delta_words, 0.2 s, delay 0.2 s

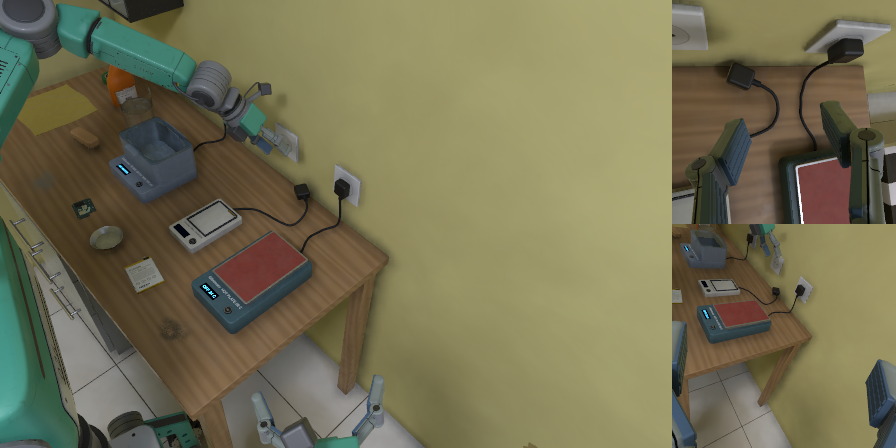R 12 558 258, -9 27 96, 99 -12 12, 116. L -95 748 924, 59 80 10, 69 -44 -58, 55. Base. Camera 965, 4 73 68, 100 -6 0

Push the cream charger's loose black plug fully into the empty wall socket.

R right 0 tipaway 0 L right 14 down 58 away 27 tipaway 16 cw 19 tipleft 12 B500500500
